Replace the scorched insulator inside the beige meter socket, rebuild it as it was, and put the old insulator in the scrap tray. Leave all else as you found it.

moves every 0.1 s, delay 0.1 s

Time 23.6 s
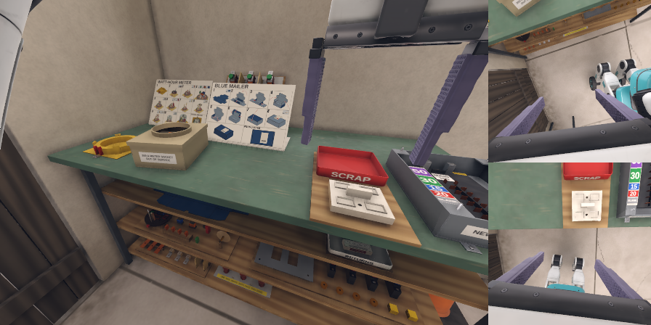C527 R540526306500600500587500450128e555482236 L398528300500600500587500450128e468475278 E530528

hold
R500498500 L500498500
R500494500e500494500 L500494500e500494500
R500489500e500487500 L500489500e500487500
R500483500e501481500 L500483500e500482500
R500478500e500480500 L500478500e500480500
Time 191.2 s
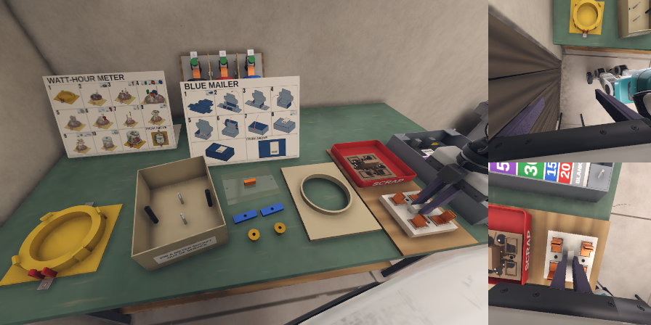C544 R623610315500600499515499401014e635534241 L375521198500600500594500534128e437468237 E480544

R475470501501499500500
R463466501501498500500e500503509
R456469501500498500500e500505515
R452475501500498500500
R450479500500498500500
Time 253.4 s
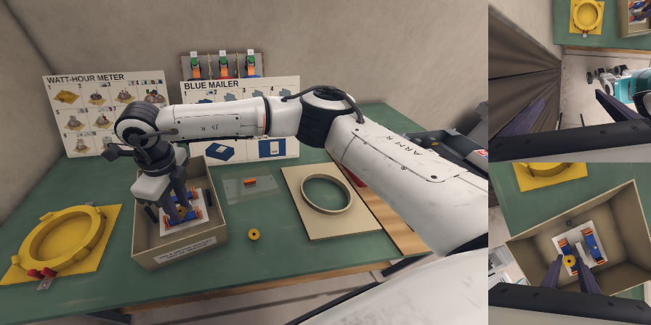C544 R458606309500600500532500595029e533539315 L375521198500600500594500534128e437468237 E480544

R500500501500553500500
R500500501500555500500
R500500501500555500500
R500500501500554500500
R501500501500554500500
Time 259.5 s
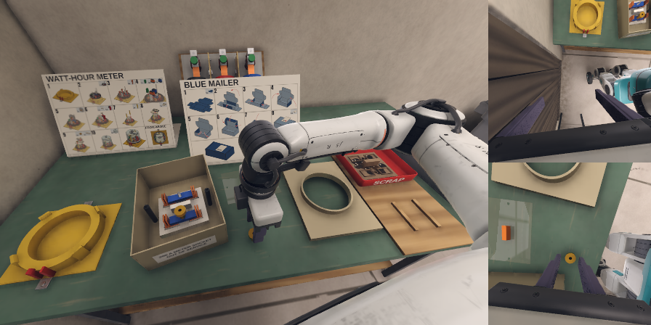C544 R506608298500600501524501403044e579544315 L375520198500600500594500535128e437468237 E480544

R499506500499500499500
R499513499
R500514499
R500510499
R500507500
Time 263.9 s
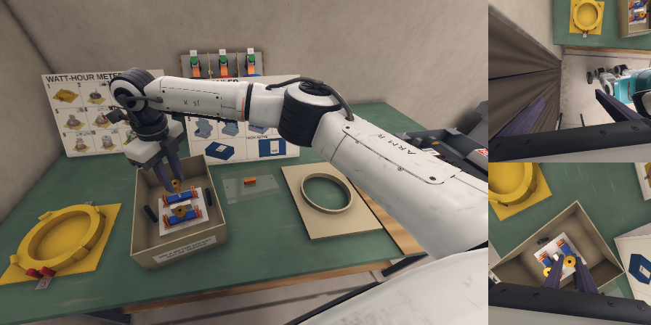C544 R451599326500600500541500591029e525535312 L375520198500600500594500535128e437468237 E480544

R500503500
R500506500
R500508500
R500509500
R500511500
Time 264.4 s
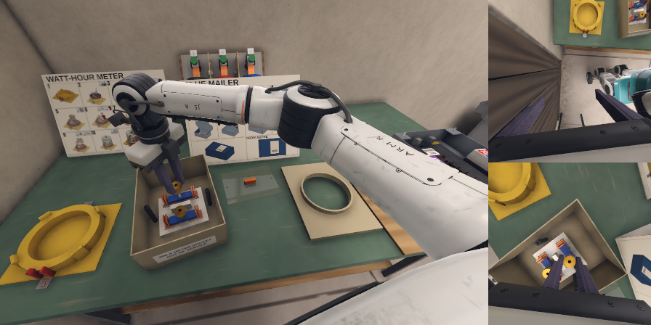C544 R451601326500600500541500591029e525536312 L375520198500600500594500535128e437468237 E480544

R500515500
R500516500
hold
hold
R501513500
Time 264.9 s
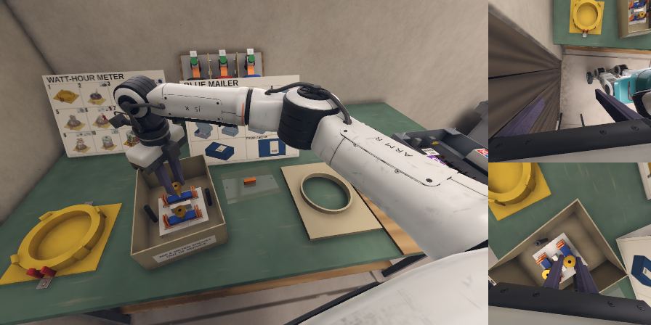C544 R451604326500600500541500591029e525538312 L375520198500600500594500534128e437468237 E480544

R500502500500501500500
R500502501500507500500
R500502501500517500500
R500502501500534500500
R500502501500549500500
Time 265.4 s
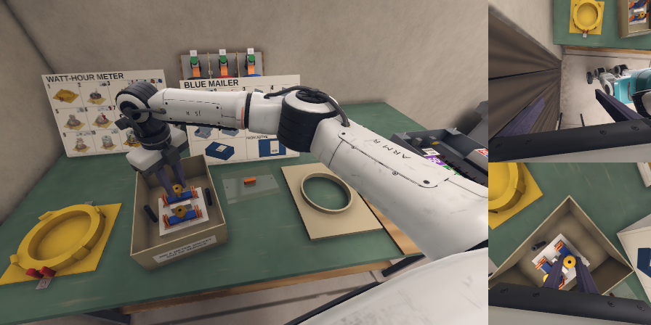C544 R451604326500600500565500576029e525538312 L375520198500600500594500535128e437468237 E480544

R500502500500556500500
R500502500500557500500
R500502500500557499500
R500502500500557499500
R500502500500557500500
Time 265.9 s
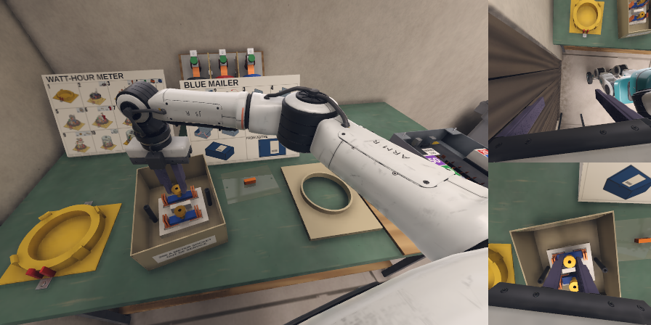C544 R451604326500600500598500481029e525538312 L375520198500600500594500535128e437468237 E480544

R500502500500558500500
R500502500500558499500
R499502500500557500500
R499502500500557500500
R499502501500557500500
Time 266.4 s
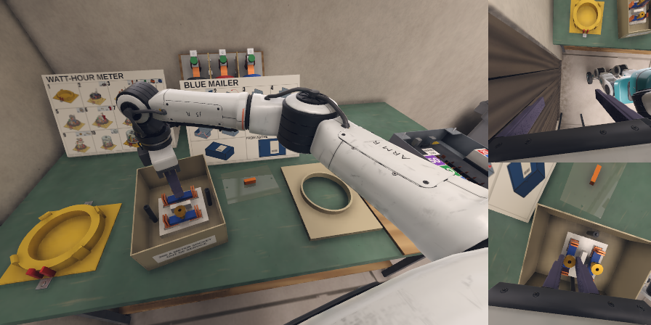C544 R451604326500600500530500405029e525539312 L375520198500600500594500535128e437468237 E480544

R499502501500557500500
R499502501500558500500
R499502501500558500500
R499502501500558500500e499507499
R499502501500557500500
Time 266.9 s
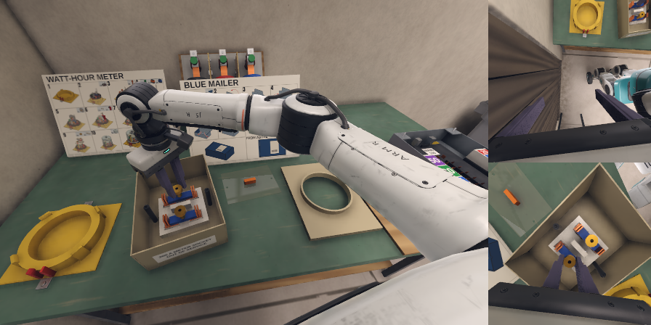C544 R451605326500600500430500428029e525540312 L375520198500600500594500535128e437468237 E480544

R499502501500557500500
R499502501500558500500
R499502502500558500500
R500502502500557500500
R500502502500557500500
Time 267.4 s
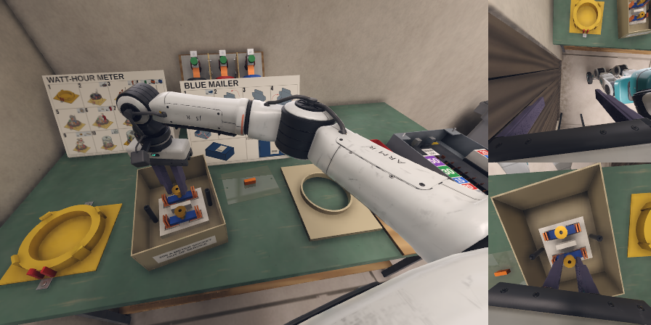C544 R451605326500600500404500527029e525542311 L375520198500600500594500534128e437468237 E480544

R500502502500558500500
R500502501500558500500
R500502501500558499500
R500502501500553499500
R500502501500533500500
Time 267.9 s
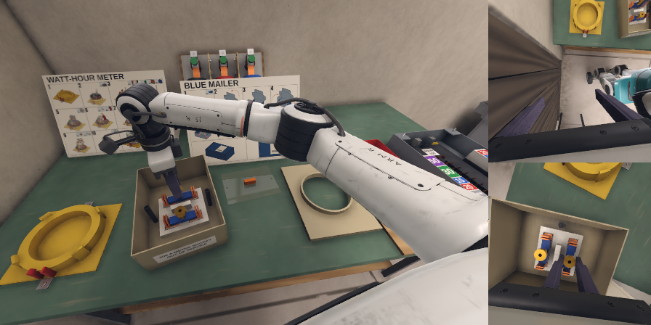C544 R451605326500600500476500597029e524543311 L375520198500600500594500535128e437468237 E480544

R500502501500513500500
hold
hold
R500500500
hold
hold
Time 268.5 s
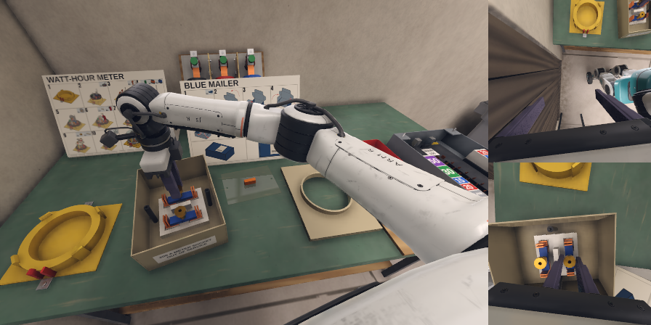C544 R451605326500600500487500599029e524543311 L375520198500600500594500535128e437468237 E480544

hold
R500501501500493500510
R500502501500482500507
R501502501500465500500
R501502501500449500500
R500501501500442500500
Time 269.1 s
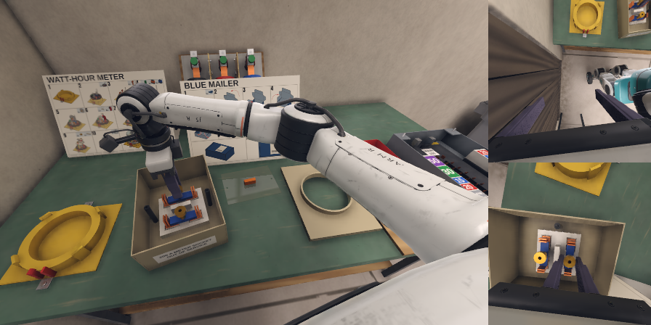C544 R451605326500600500450500587039e525543311 L375520198500600500594500535128e437468237 E480544

R499499500500441500500
R499499500500441500500
R500500500500441500500
R500500500500441500500
R500500500500441500500
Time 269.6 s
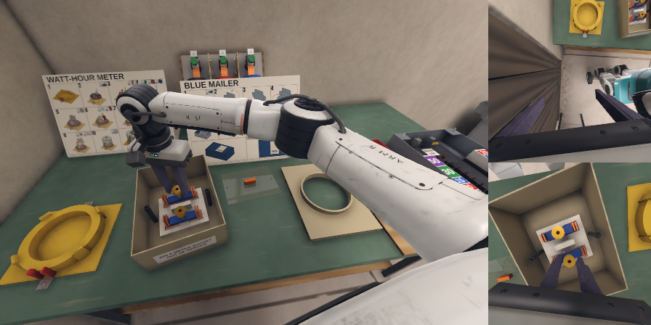C544 R451605326501600500400501493036e524541311 L375520198500600500594500535128e437468237 E480544

R500499500500441500500
R500499500499441500500
R500500500499441500500
R500500500500441501500
R500500500500441501500
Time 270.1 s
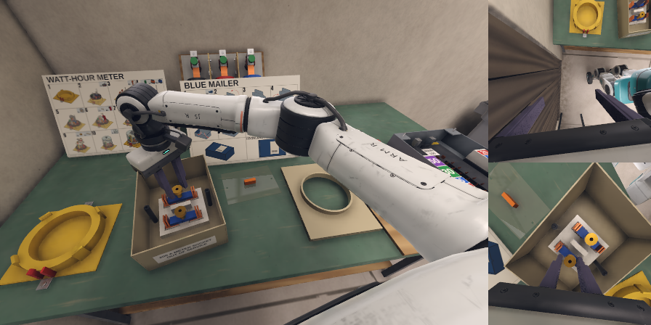C544 R451605326501600500463500407036e525540311 L375520198500600500594500535128e437468237 E480544

R500500500500442500500
R500500500500442500500
R500500500500441500500
R501500500500441500500
R500500500500441500500
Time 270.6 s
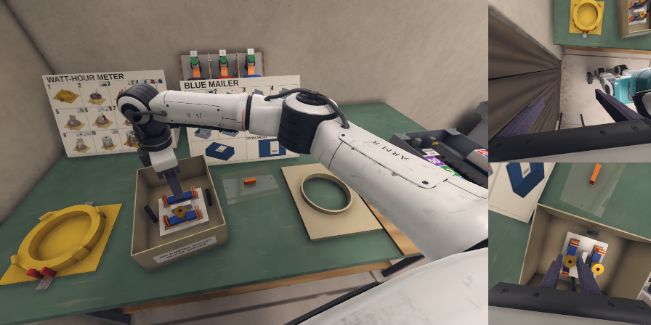C544 R451605326500600500567500426036e525539312 L375520198500600500594500535128e437468237 E480544

R500499500500441500500
R500499500500441500500
R500500500500441500500
R500500501500441499500
R500500501500441499500
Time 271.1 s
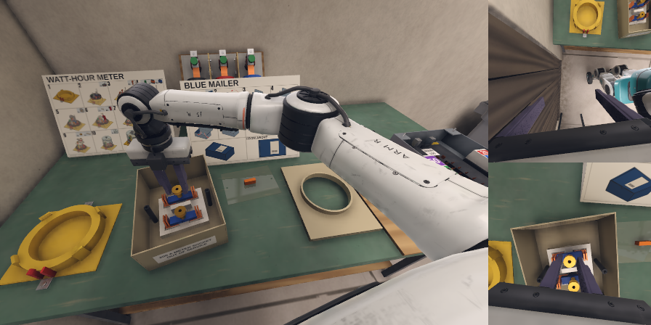C544 R451605326500600500596500528036e525538312 L375520198500600500594500535128e437468237 E480544

R500500500500445500500
R500500499500466500500
R500500500500488500500
hold
hold
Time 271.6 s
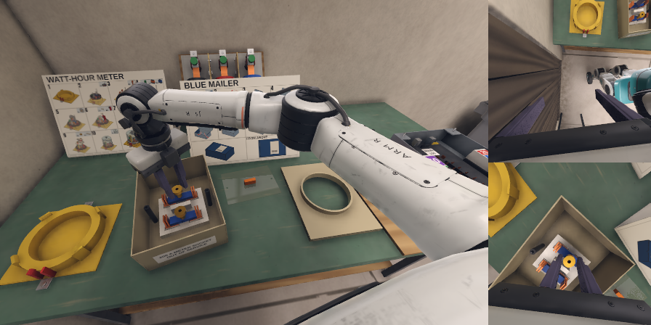C544 R451605326500600500560500580036e525537312 L375520198500600500594500535128e437468237 E480544

R500500500500508500464
R500500500500518500500
R500500500500535500500
R500500499500550500500
R501500500500557500500
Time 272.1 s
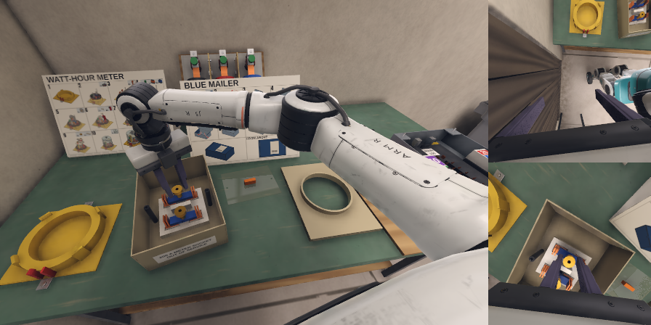C544 R451605326500600500586500551027e525538311 L375520198500600500594500535128e437468237 E480544

R500500500500559500500e500504500
R500500500500559500500 Le500500500
R500500500500559500500e500502500
R500500500500559500500
R499500500500559500500
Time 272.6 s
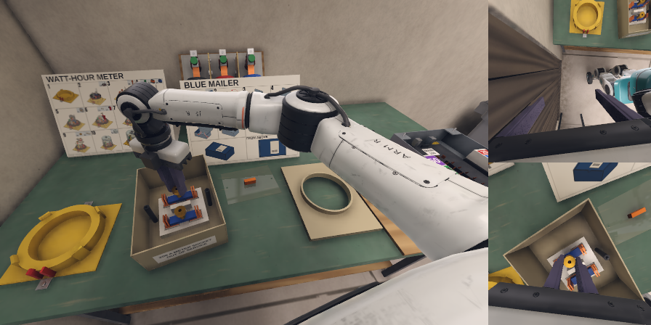C544 R451604326500600500584500445027e525538312 L375520198500600500594500535128e437468237 E480544

R499500500500559500500
R499500500500559500500
R499500500500559500500
R499500501500559500500
R499500501500559500500
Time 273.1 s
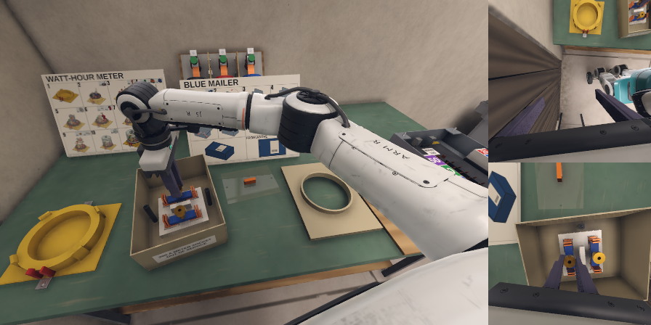C544 R451604326500600500488500401027e525539312 L375520198500600500594500535128e437468237 E480544

R499500501500560500500e499506499
R499500501500560500500
R499500502500559500500
R499500502500559500500
R499500502500559500500
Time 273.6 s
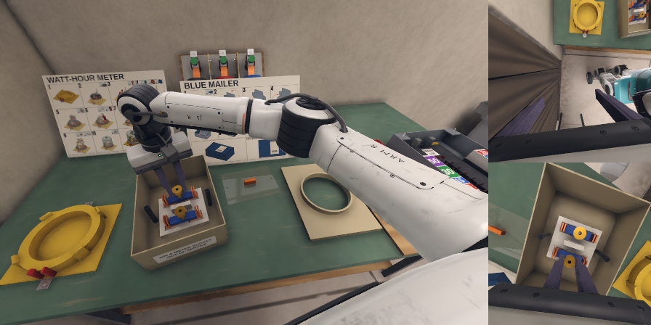C544 R451605326500600500405500468027e525542311 L375521198500600500594500534128e437468237 E480544

R500500502500559500500
R500500502500559500500
R500500502500560499500
R500500502500560499500
R501500502500559500500
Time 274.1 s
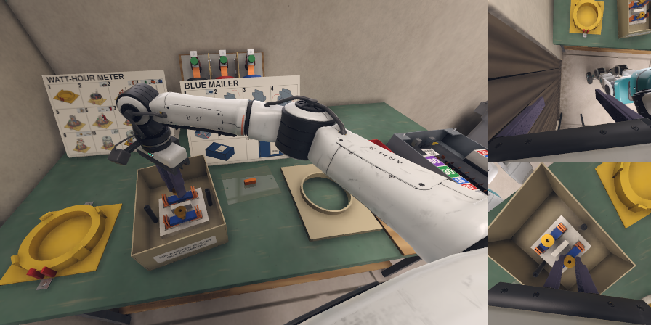C544 R451605326500600500430500572027e525543311 L375520198500600500594500534128e437468237 E480544

R501500502500555500500
R501500501500535499500
hold
R501500501
hold
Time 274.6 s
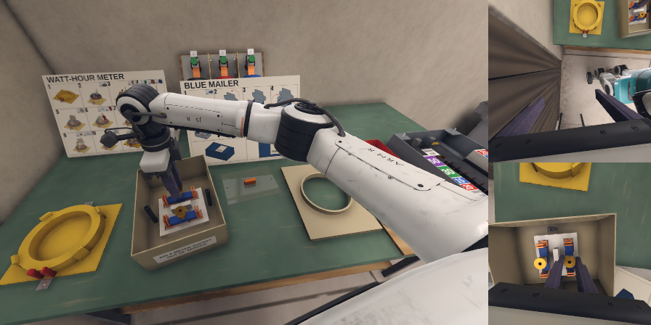C544 R451605326500600500487500599027e525543311 L375520198500600500594500535128e437468237 E480544

R501500501500499500510
R501500501500493500509
R501500501500483499500
R500500500500465500500
R500500499500449500500
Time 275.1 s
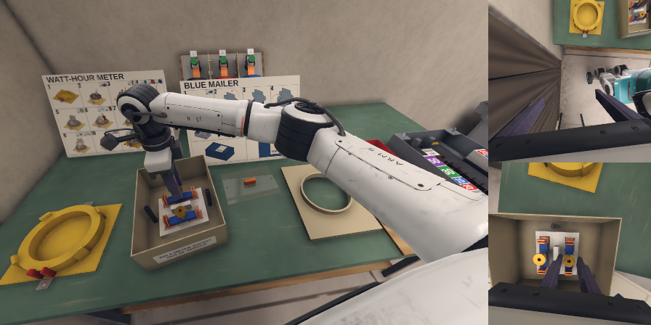C544 R451605326500600500460500591036e525543311 L375520198500600500594500535128e437468237 E480544

R500500500500443500500
R500500500500441500500
R500500500500441500500
R500500500500441500500
R500500500499441500500
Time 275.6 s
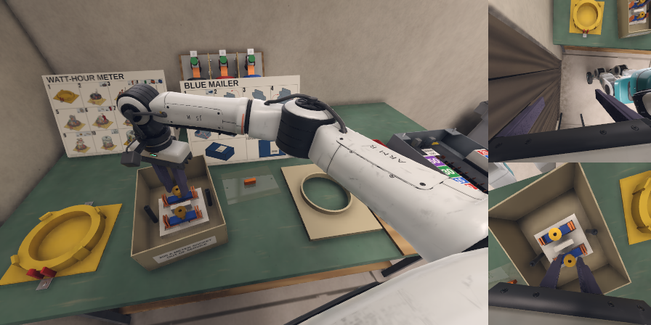C544 R451605326500600500400500505036e525541311 L375520198500600500594500535128e437468237 E480544

R500500500499441500500
R500500500500441500500
R500500500500441501500
R500500500500441501500
R500500500500441500500
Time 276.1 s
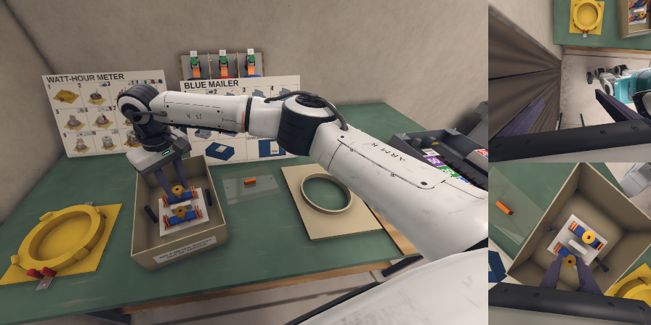C544 R451605326500600500452500412036e525540312 L375520198500600500594500535128e437468237 E480544

R500500500500441500500
R500500500500441500500
R500500500500441500500
R500500500500441500500
R500500500500441500500
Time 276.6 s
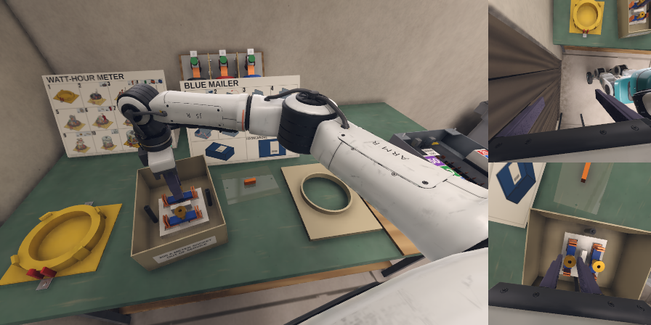C544 R451605326500600500558500419036e525539312 L375520198500600500594500535128e437468237 E480544

R501500500500441500500
R500500500499441500500
R500500500499441500500
R500500500500441500500
R500500500501441500500
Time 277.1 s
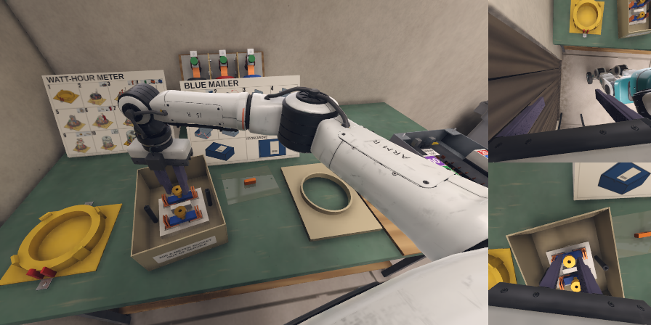C544 R451605326500600499598500517036e525538312 L375520198500600500594500535128e437468237 E480544

R500500500500441500500
R500500501500445500500
R500500500500466500500
hold
hold
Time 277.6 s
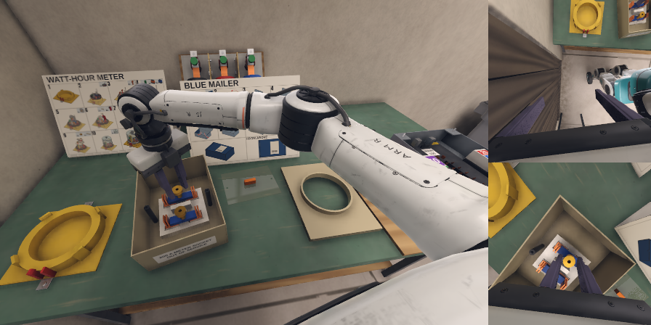C544 R451605326500600500560500580036e525538312 L375520198500600500594500535128e437468237 E480544

R500500500500500500500
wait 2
R500500500500507500464
R500500500500518500500
R500500500500535500500
R500500500500550500500
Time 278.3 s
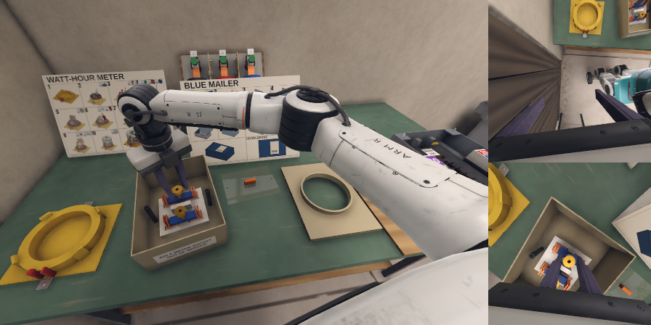C544 R451605326500600500580500559032e525538312 L375520198500600500594500535128e437468237 E480544

R500500500500557500500
R501500501500559500500e500506500
R501500501500559499500
R501500501500559499500
R501500501500559500500
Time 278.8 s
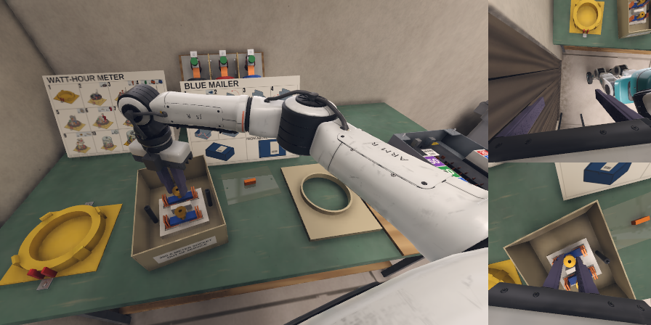C544 R451606326500600500589500455029e525540312 L375521198500600500594500535128e437468237 E480544

R501500501500559500500
R501500501500559499500
R501500501500559499500
R501500501500559499500
R501500501500560500500
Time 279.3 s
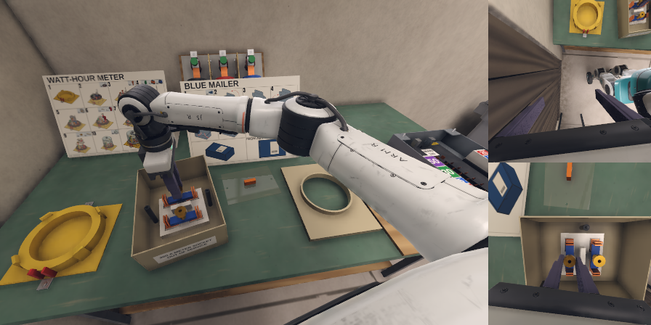C544 R451606326500600500499500400029e525540312 L375521198500600500594500535128e437468237 E480544

R501500501500560500500
R501500501500559500500
R501500501500559500500
R501500501500559499500
R501500501500559499500
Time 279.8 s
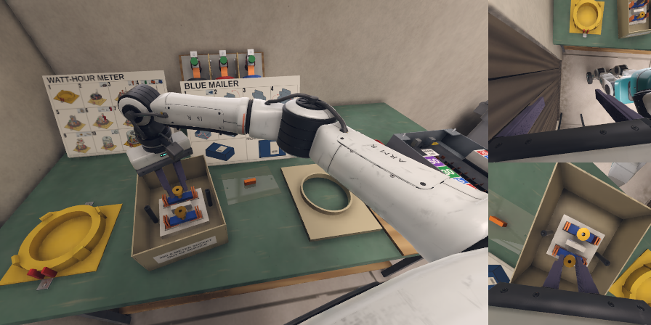C544 R451606326500600500409500458029e525541311 L375521198500600500594500535128e437468237 E480544

R501500501500559500500
R501500501500559500500
R501500501500559499500
R501500501500559499500
R501500501500559499500
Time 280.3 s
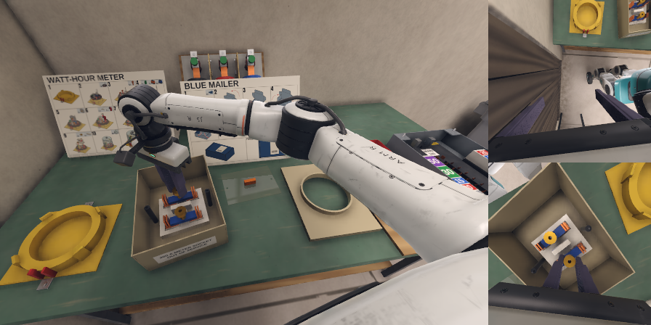C544 R451606326500600500422500563029e525542311 L375521198500600500594500535128e437468237 E480544

R501500501500559499500
R501500501500555499500
R501500501500535499500
hold
hold
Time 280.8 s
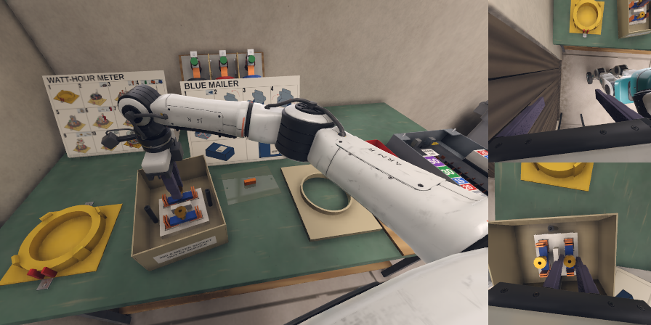C544 R451606326500600500487500599029e525543311 L375521198500600500594500535128e437468237 E480544

hold
R501500501500493500510
R501500501500482500507
R501500501500465499500
R501500501500449499500
